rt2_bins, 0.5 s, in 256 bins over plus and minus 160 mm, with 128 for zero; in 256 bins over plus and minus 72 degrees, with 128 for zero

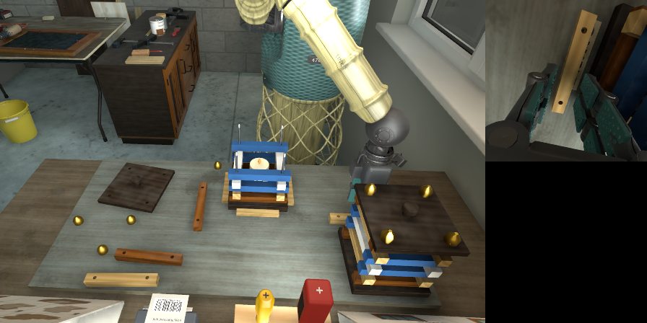R 718 103 913, 6 1 -100, 100 7 6, 33. Base. Camera 1261 -151 1514, -74 -8 -67, -11 99 0

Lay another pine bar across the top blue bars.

0 129 128 118 127 127 128 179 128 128 128
